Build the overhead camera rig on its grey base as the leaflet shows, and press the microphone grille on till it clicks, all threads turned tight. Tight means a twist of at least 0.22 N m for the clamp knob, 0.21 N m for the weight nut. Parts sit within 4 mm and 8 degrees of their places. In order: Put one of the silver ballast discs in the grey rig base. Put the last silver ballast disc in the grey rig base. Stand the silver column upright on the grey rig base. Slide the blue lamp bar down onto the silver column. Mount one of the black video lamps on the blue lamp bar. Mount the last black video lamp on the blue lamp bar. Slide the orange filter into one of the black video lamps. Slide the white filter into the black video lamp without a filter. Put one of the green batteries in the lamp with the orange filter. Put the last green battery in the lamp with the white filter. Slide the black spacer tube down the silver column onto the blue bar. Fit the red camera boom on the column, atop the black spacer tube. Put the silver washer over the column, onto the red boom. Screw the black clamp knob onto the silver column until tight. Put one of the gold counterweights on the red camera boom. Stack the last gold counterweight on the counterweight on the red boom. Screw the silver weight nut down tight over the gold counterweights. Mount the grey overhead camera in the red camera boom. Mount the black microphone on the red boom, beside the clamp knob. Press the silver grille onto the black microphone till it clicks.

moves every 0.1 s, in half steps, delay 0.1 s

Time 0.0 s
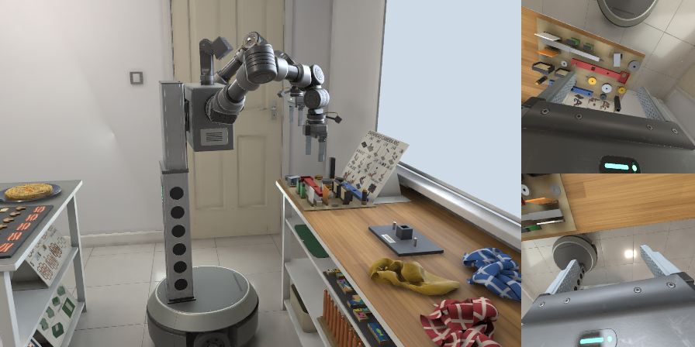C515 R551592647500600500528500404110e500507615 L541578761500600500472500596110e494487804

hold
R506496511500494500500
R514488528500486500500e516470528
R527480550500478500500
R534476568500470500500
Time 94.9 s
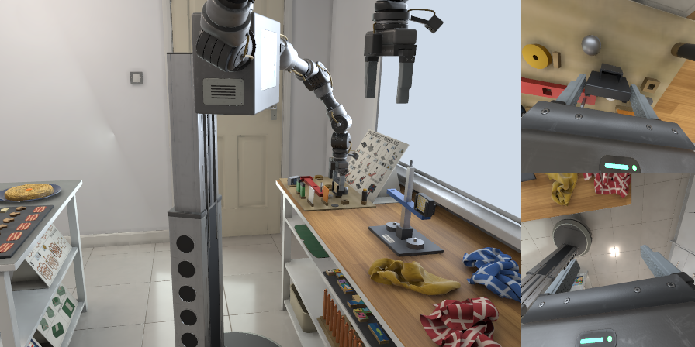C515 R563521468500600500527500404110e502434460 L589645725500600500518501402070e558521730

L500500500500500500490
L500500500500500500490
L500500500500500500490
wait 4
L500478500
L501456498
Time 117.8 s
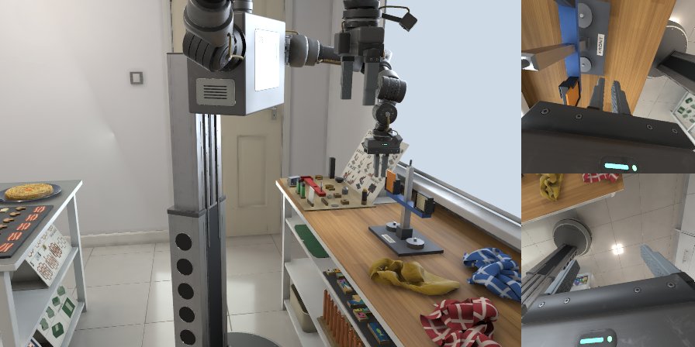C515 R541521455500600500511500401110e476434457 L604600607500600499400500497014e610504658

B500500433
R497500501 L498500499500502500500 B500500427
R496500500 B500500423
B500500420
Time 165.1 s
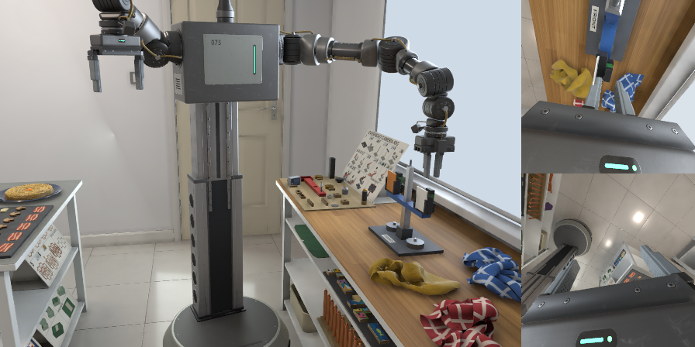C515 R414522523500600500439500421110e371434567 L636593582500600498598500517023e614498635

hold
B500500499
B500500490
B500500474
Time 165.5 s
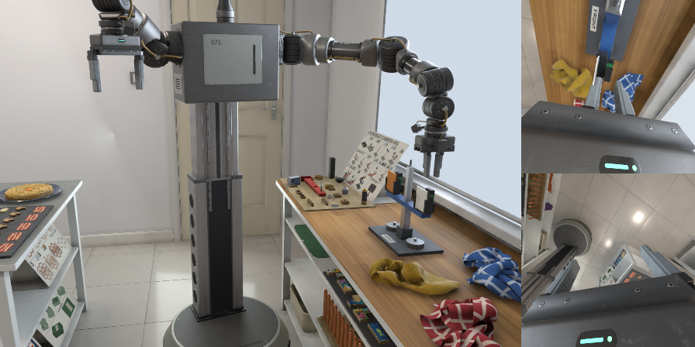C515 R412521524500600500438500421110e370434568 L635592581500600498599500517023e613498634

R496500500 L496498498 B500500456
L493498497 B500500443
R489502500 L491496496501502498500 B500500436
L494498498 B500500434
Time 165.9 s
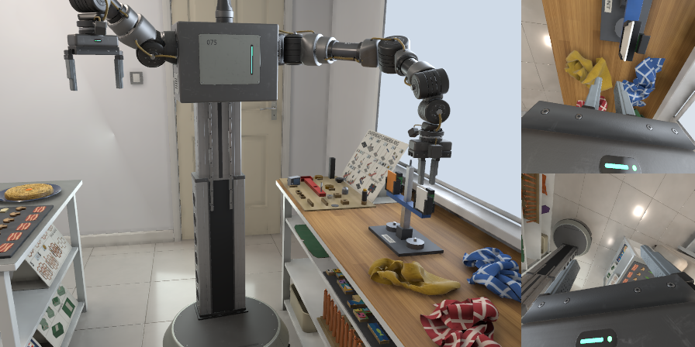C515 R390522533500600500427500432110e355434584 L619592555500600498600500501023e606498611

B500500441
B500500451
B500500468
R506498500 L506502502 B501500486
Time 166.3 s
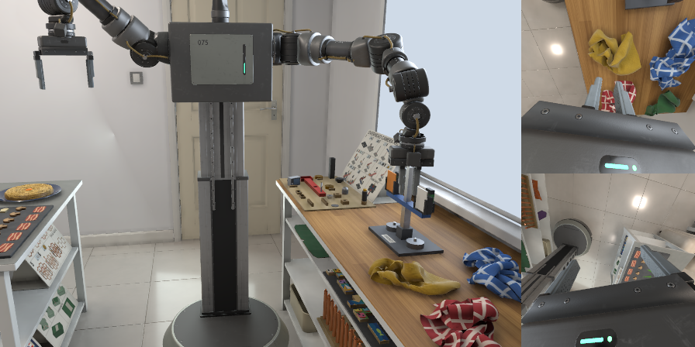C515 R370522546500600500418500443110e344434601 L600592534501600498599499486023e595498591

R507500499 L507502503 B509500498
R506500496 B523500502
B538500501
B548500499
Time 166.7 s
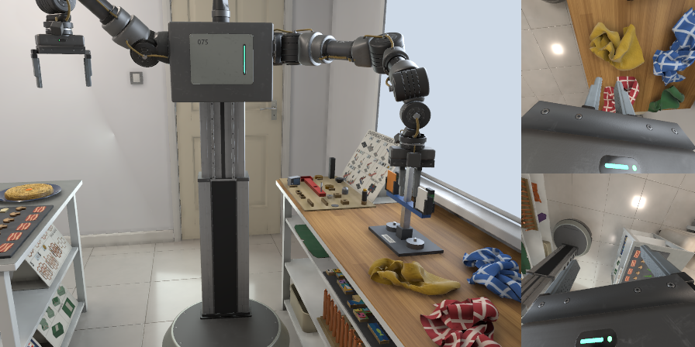C515 R372521539500600499418499443110e345434592 L602591527500600497599499486023e597498582

B551500499
B546500500
B535500500
B519500500
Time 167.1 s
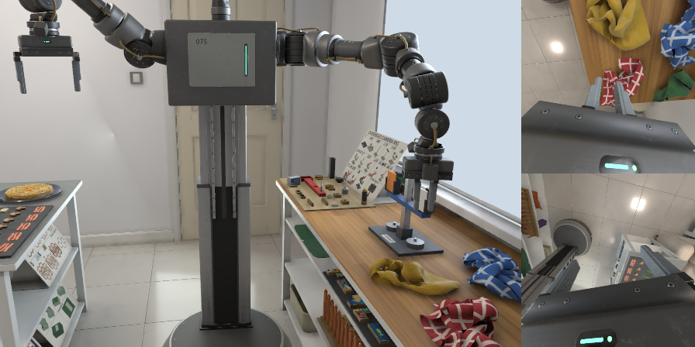C515 R373523515500600501418500443110e347434573 L603594504500600499599500486023e598498563

B506500503
B500500510
B499500519
B499500528
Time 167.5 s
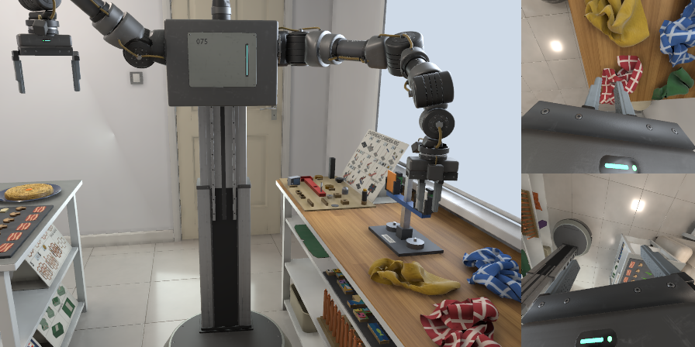C515 R376521516500600499419500441110e348434569 L606591509500600498599499488023e601498566

R506504485 L504508491 B500500536
L505510487502498501500 B500500545
B500500552
L504498506 B500500558
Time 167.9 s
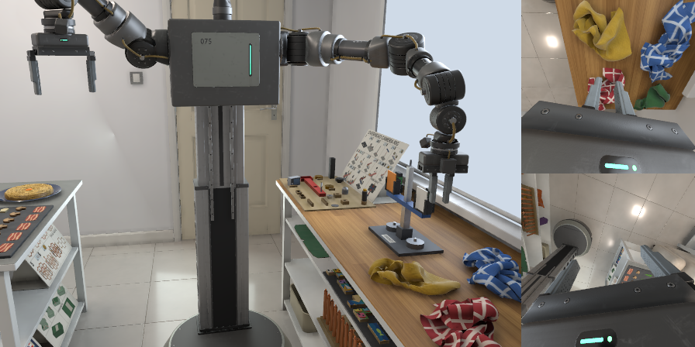C515 R391522504500600500425500433110e356434558 L620593523501600499600499499023e607498577

R500494515 L501494513 B500500564
B500500570
B500500575
R503502493 B500500579
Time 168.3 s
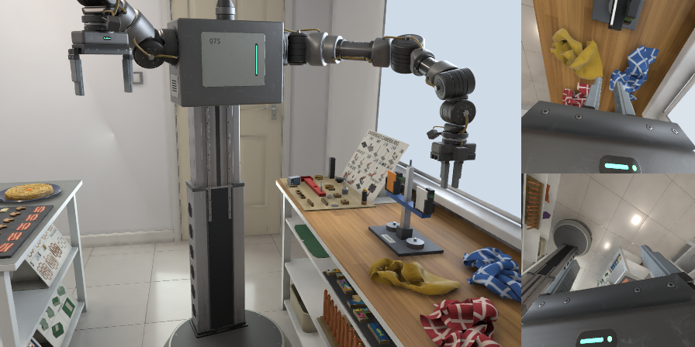C515 R423521493500600500442500418110e379434534 L642592562501600498598499522023e618498613

B500500582
L501500503 B500500582
B500500584
B500500583
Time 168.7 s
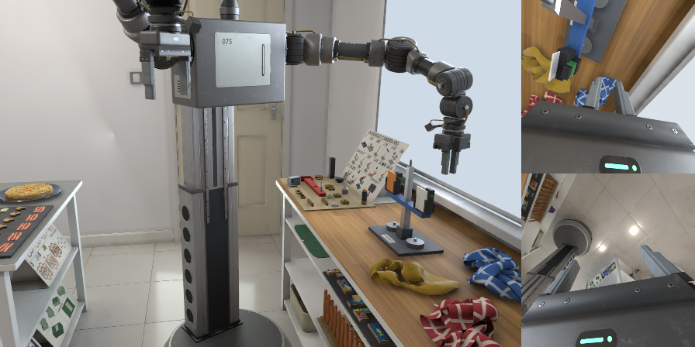C515 R461522486500600500464500407110e408434516 L657593606501600499589500545023e621498651

B499500583
B499500581
B500500578
B501500575
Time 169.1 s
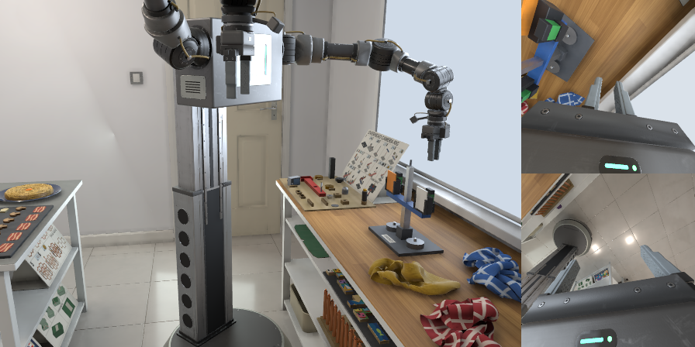C515 R498522489500600500487500401110e440434506 L660592653501600499576500565023e614498687

B500500569
B500500563
L498498499 B500500556
R496500498 B500500548
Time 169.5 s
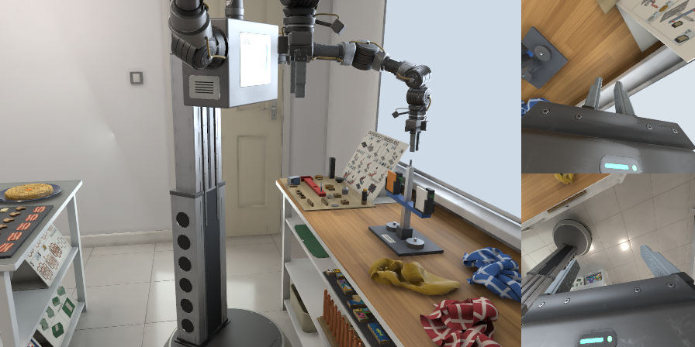C515 R524521497500600500504500400110e461434503 L655593686501600499564500577023e605498709

B500500541
R497502497 L500498496 B500500533
B500500525
R496500498 B500500515
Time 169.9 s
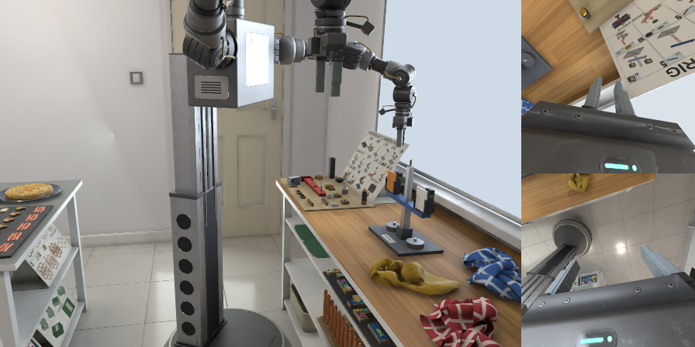C515 R541522505500600500516500401110e480434504 L648592708502600499554500584023e594498728

L499500497 B500500507
hold
R497500497
hold
